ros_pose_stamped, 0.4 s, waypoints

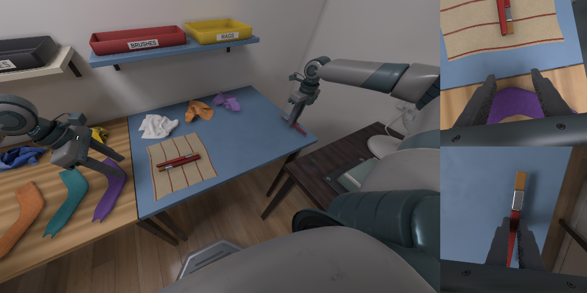R 528 -601 42, 0 0 -100, 8 -100 0, 13. L 519 183 100, 0 -34 -94, -100 0 0, 59. Base. Head -23 49. Camera 126 -31 530, 60 -25 -76, -38 -92 0
right_pose: {position: {x: 0.5280, y: -0.6006, z: 0.0419}, orientation: {x: 0.999, y: 0.040, z: -0.002, w: 0.001}}
right_gripper: {position: 0.0134}
left_pose: {position: {x: 0.5192, y: 0.1825, z: 0.1004}, orientation: {x: 0.696, y: -0.696, z: 0.123, w: 0.122}}
left_gripper: {position: 0.0589}
base: {forward: 0.0000, left: 0.0000, turn_left: 0.000}
head: {pan: -0.395, tilt: 0.858}

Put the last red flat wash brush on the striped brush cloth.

right_pose: {position: {x: 0.5230, y: -0.4575, z: 0.0763}, orientation: {x: 0.976, y: 0.216, z: -0.004, w: 0.000}}
right_gripper: {position: 0.0093}
left_pose: {position: {x: 0.5192, y: 0.1827, z: 0.1003}, orientation: {x: 0.696, y: -0.696, z: 0.124, w: 0.123}}
